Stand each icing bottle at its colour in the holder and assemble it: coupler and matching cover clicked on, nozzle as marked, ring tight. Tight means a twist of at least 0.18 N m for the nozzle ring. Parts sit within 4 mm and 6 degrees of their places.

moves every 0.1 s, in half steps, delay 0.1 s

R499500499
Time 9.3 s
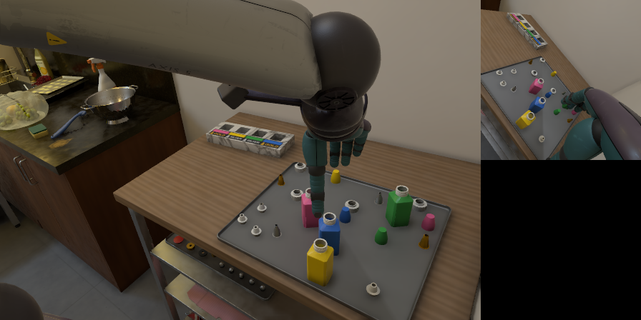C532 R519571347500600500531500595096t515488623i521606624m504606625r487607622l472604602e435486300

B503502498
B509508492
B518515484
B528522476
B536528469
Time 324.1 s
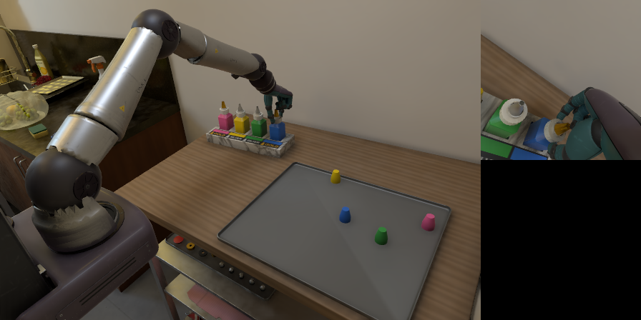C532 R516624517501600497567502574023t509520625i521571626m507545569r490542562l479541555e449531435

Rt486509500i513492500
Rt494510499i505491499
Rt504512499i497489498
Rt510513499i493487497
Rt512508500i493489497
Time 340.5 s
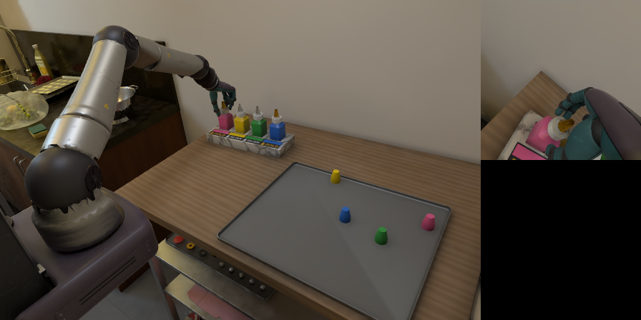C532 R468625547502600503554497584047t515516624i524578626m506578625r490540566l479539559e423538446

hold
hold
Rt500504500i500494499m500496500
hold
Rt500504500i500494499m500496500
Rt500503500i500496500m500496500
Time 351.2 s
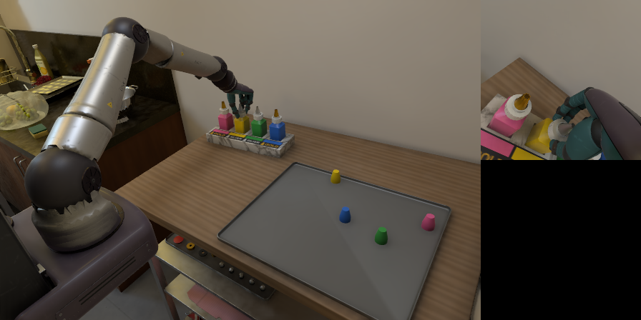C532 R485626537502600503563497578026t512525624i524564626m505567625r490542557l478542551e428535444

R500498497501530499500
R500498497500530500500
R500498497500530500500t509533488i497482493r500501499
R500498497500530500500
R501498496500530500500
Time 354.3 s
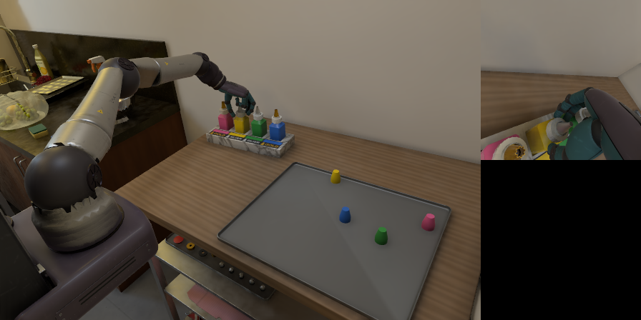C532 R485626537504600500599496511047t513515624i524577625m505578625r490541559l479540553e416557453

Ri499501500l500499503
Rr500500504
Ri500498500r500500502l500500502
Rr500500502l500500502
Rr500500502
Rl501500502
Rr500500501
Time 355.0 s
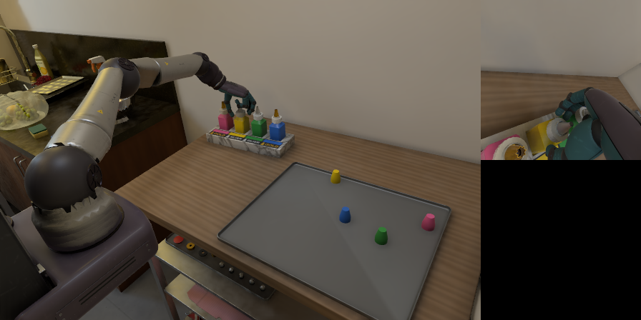C532 R485626537504600500599496512047t515516624i524577625m506578625r490541566l479539559e416557453

R500496497t500494500i500506500m500505500
R500486497500490500500
R501476496500476500500
R503470494500464500500
R506470491500458500500
R510474490500454500500
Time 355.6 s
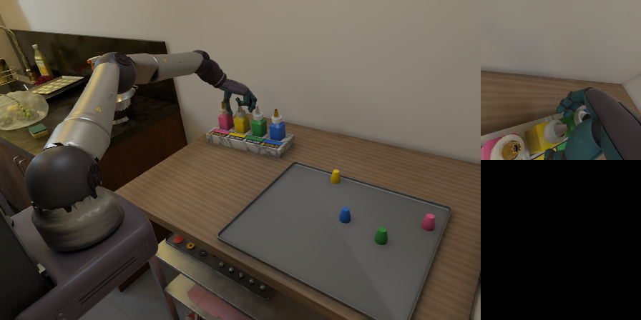C532 R485623537503600501597497524058t515510624i524583625m506583625r490540566l479539559e414550451

R513478487500452500500
R517482486500452500500e520444480
R518484484501452501500
R518484484503452500500
R520486483503452500500
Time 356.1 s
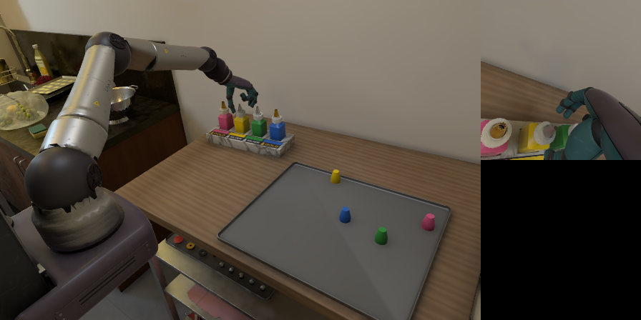C532 R488619535503600501584497555058t515510624i524583625m506583625r490540566l479539559e419537447

R520486483501452499500
R520488483500452500500
R520488483500452500500
R521488484500452500500
R521488484500452500500
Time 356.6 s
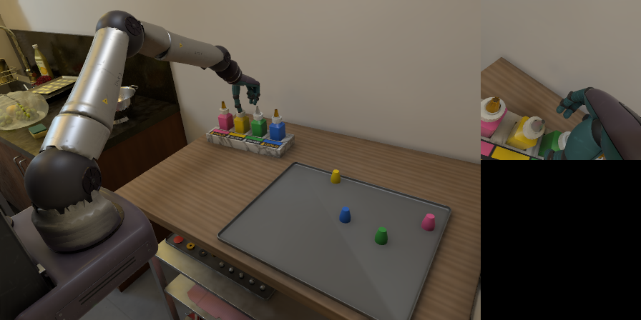C532 R492617533502600502561497579058t515510624i524583625m506583625r490540566l479539559e434528439

R520486486501452501500
R520486486501450501500
R521486484501450501500
R521488484503452500500
R522488483503452500500
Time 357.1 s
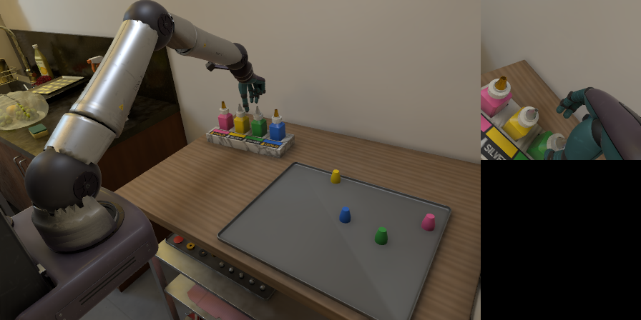C532 R496615530501600503531497595058t515510624i524583625m506583625r490540566l479539559e452526430

R524488481501454501500
R525488480500458500500
R521490484500472500500
R511492489501484501500
R503496494
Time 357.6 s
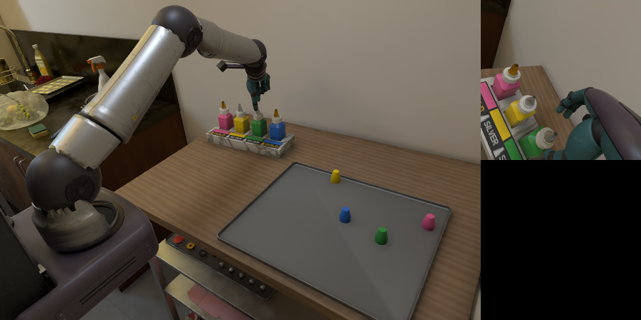C532 R500613527501600503504497600058t515510624i524583625m506583625r490540566l479539559e463530425

hold
hold
hold
R500512497t500506500i500495500m500495500
R500528497
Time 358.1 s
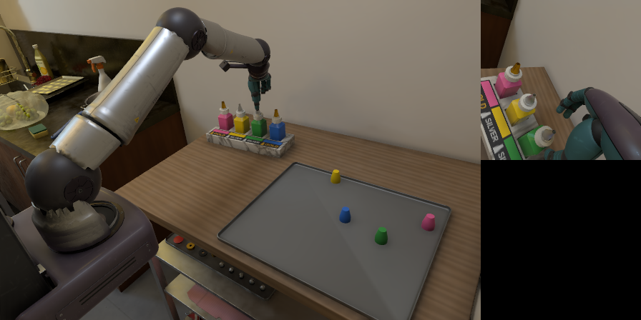C532 R500613527500600504502496600056t515511624i524582625m506582625r490540566l479539559e464531425

R501542496i500495500m500495500
R500548497t500504500i500495500m500495500
R500546497t500504500i500495500m500495500
R500542497i500495500m500495500
R500532497t500503500i500496500m500495500
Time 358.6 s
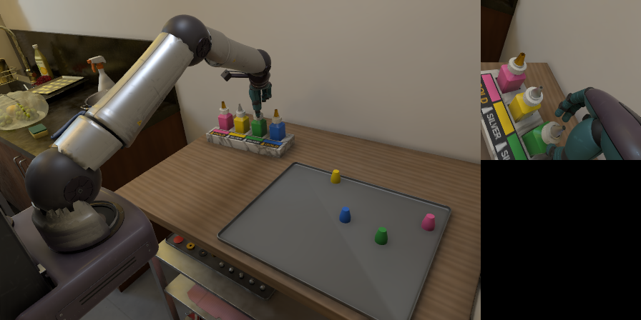C532 R500622527500600503502497600040t515518624i524574625m506573625r490540566l479539559e466535426

R501522496t500503500i500496500m500495500
Rt500503500i500496500m500495500
Rt500504500i500496500m500495500
Ri500496500m500495500
Rt500504500i500496500m500501500
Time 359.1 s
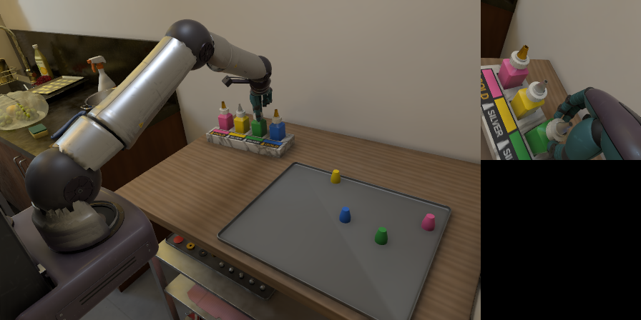C532 R500625527500600504502496600030t515522624i524568625m506567626r490540566l479539559e467536426

Rt501500500i501500500m500499500
R499500496500502500500t501512498i499495499m500494498r500500499l500500499
R497500497499516499500t502523494i498489497m500487495r500500497l500500497
R497500497499530499500
R499500499500542500500t502522494i499488497m500487496r500500497
R499500499501546499500t504525492i499487496m499486494r500500497l501501498
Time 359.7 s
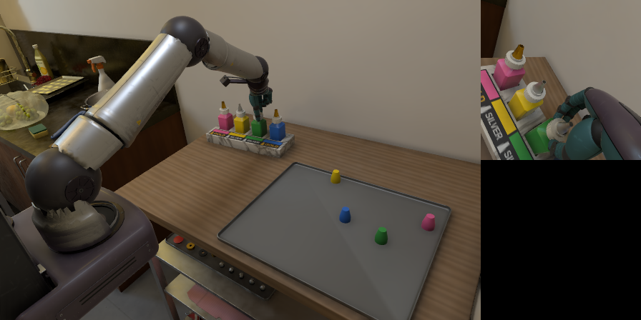C532 R500625527500600503515497599027t514524624i524566625m506567625r490540563l479539556e463534428

R500500497501540499500t505529491i498486496m499484494l501501498
R500498497500530500500t506532489i497485495m499482493r500500497l501501498
R500498497500522500500r500500497l500500498
R500500497500518500500l500500498
R500500497500518500500r500501497l500500498
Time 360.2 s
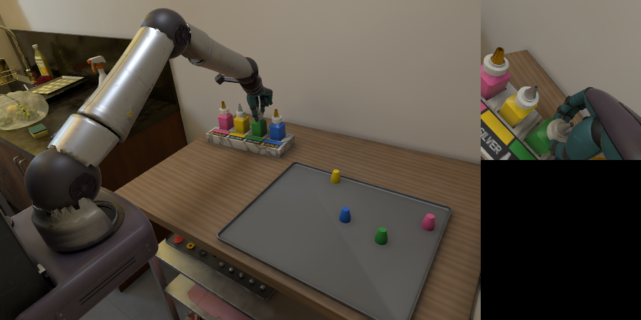C532 R500625527501600503535497593027t513524624i523565625m506567626r490540559l479540553e454530432

R500500497500520500500
R501500496500528500500
R501500496500536500500r499501499l500501499
R501498496501538499500
R500498497501536499500
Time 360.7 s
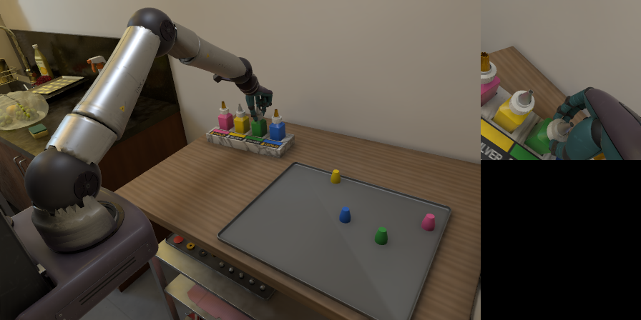C532 R500625527501600503553497585027t513525624i523565625m506567626r490542557l479541551e444530437

R500498497500534500500t508531489m499482492r500501499
R500498497500532500500
R501498496499530499500
R500498497499530499500
R500498497501530499500
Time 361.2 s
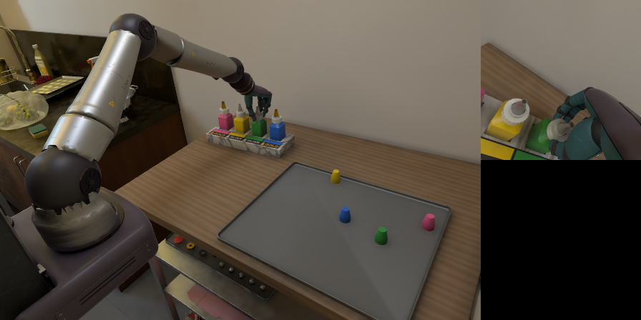C532 R500625527502600502570497572026t513525624i523565625m505567626r490542556l478541551e433533443

R500498497501530499500
R500498497500530500500
R500498497500530500500
R500498497500530500500t510531488r500501500
R501498496500530500500
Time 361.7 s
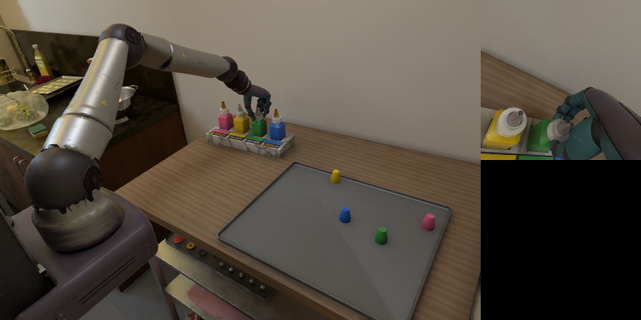C532 R500626527503600502583497556026t511525624i524565625m505567626r490543556l478541551e425538447

R500498497500530500500
R501498496500532500500
R500498497499532499500
R501498496499532499500t512531489
R501498496500530500500e480544514
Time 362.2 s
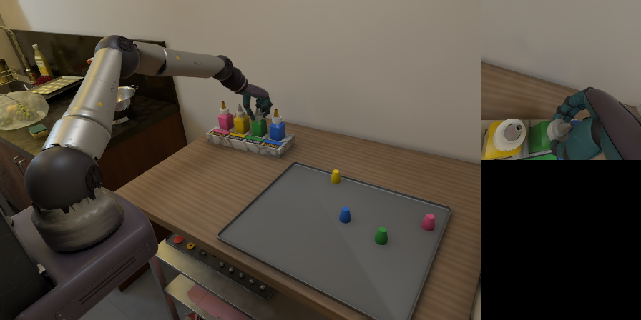C532 R500626527503600501592497539026t511525624i524565625m505567626r490543556l478541551e420545450

R501498496500530500500
R501498496500532500500
R500498494500532500500t514531488
R500498494500532500500
R500498494500532500500
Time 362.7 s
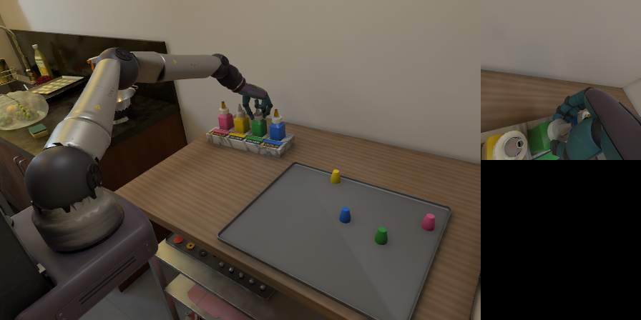C532 R500626528503600501598497519025t512525624i524564625m505567626r490543556l478541551e418552452

R500498494500532500500
R500498494500530500500
R500498494500522500500
R500498494500514500500
Rt515531488m500480491
